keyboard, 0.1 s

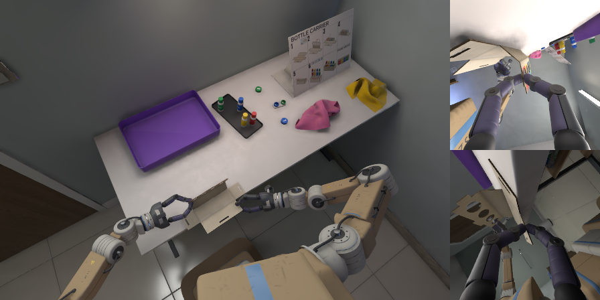R 77 954 233, -94 34 -3, 31 81 -51, 0, tips 0 -5 144, 0 7 146. L -118 889 228, 83 25 50, -41 -33 85, 0, tips 0 4 145, 0 -8 146. Base. Camera 963, 2 89 45, 100 -2 0

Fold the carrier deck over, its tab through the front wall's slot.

R> a1 r1 k4 l2 L> d3 s4 i4 e1 j3
